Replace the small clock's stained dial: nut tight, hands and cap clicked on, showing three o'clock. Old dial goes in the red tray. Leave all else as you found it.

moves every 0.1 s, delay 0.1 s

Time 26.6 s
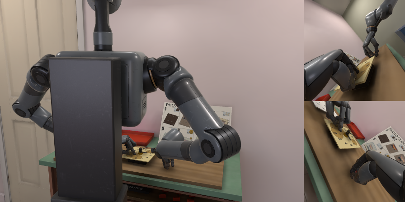C512 R521637522510599511483491598003t517542622i524553625m506570628r487549621e550563415 L478631547569572505428569493000t523456581i523453624m506456575r487460567e361563519

Rm500504500
Rm500503499
Rm500503499
Rm500503499
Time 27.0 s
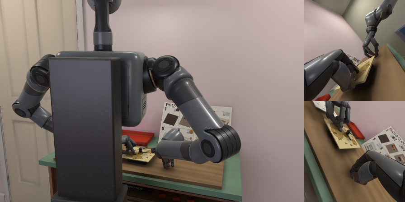C512 R521637522510599511483491598006t517542622i524553625m506575628r487549621e550563415 L477631547569572505428569493000t523456581i523453624m506456575r487460567e361563519

Rm500504500
Rm500504500
Rt499493502m500503499
Rt498491502m500504500
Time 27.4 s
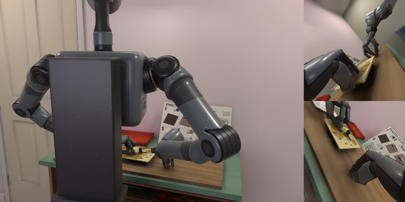C512 R521637522510599511483491598009t517540622i524553625m506580627r487549621e550563415 L477631547569572505428569494000t523456581i523453624m506456575r487460567e361563519

Rt499492501m500505500
Rm500505500 Li498528482
Rt499495500m500505500
Rt499497501m500505500
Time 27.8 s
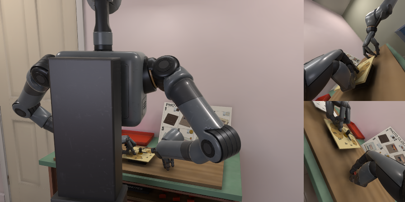C512 R521637522510599511483491598019t515533623i524552624m506586627r487549621e550563415 L478631547569572505428569494000t523456581i523453624m506456575r487460567e361563519

Rm500505500
Rm500504500 Li498528482
Rt500499500m500504499
Rm500504499
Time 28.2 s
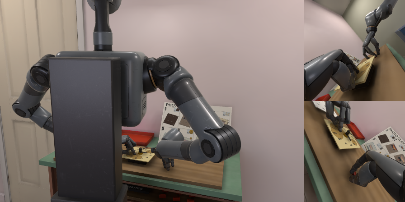C512 R521637522510599511483491598023t515532624i524552624m506591627r487549621e550563415 L478631547569572505428569493000t523456581i523453624m506456575r487460567e361563519

Rm500504499
Rt500500499m500504499 Li498528483
Rm500504499
Rm500504499
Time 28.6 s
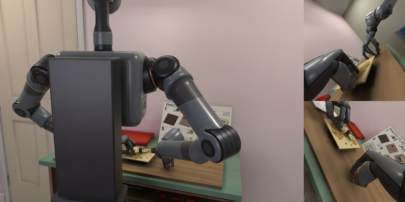C512 R521637522510599511483491598025t515532623i524552624m506597625r487549621e550563415 L477631547569572505428569493000t523456581i524453624m506456575r487460567e361563519

R498498501m500504499
R497494501t500500501
R497489501
R499486502
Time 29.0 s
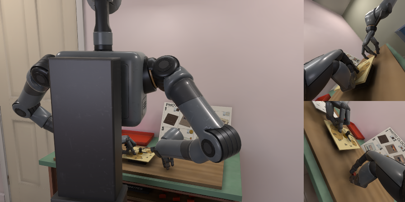C512 R520634522510599511483491598028t515532623i524552624m506600625r487549621e550563415 L477631547569572505428569493000t523456581i523453624m506456575r487460567e361563519

R500491502
hold
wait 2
Rt500496501i501508502m500494500r500499499
Rt500482502i502523504m500473494r501492491
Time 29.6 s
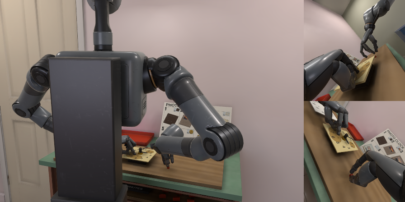C512 R520632522510599511483491598028t515531624i524554625m506599624r487549621e551562414 L477631547569572505428569494000t523456581i523453624m506456575r487460567e361563519

Rt501467501i504538503m500451473r501485472
Rt502463498i504539499m500454458r500490456
Rt502474496i503526496m500475463r499500461
Rt501486497i502516496
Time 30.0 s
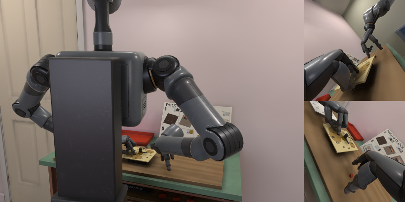C512 R520632522510599511483491598061t517493624i528595627m506545585r488535576e551562414 L477631547569572505428569494000t523456581i523453624m506456575r487460567e361563519

Ri501510497m500498493 Li498528482
Rm500499495r500502497
Rr500502497
Rt500499500
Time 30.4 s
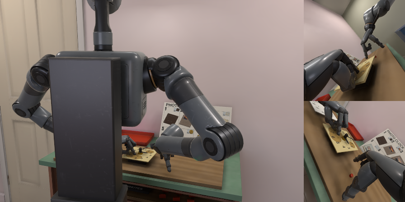C512 R520632522510599511483491598069t517488622i529603624m506544575r487540567e551562414 L478631547569572505428569493000t523456581i523453624m506456575r487460567e361563519

hold
Li498528482
R499496502t500505502i499495501
R499488501t500511502i499489501
R494482507499498500500t500512501i499490500e512498507
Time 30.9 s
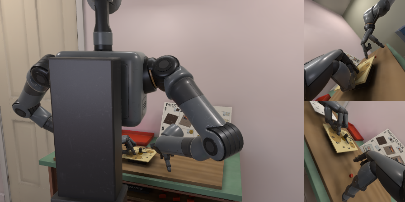C512 R520630522510599511483491598064t517490623i528599626m506544575r487540567e552561414 L478631547569572505428569493000t523456581i523453624m506456575r487460567e361563519

R484481517498497501500t500511499i499493498e516508521 Li498528483
R471484529497495502500t500510494i500493493e514524538
R460489539495493503500t500512486i499489486
R454492543494491503500t500512486i499489486
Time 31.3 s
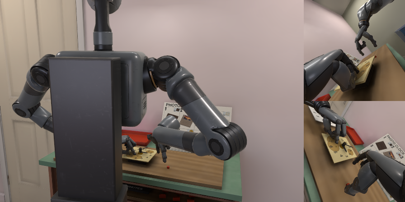C512 R511623530507599508478494597041t517506620i527585621m506544575r487540567e556570430 L477631547569572505428569494000t523456581i523453624m506456575r487460567e361563519

R455492542495491504500t500510490i499490491
R461494537496492504500t500510496i499490497
R469497530496494503500t500509499i499491499 Li498528483
R479503520497496502500t500510499
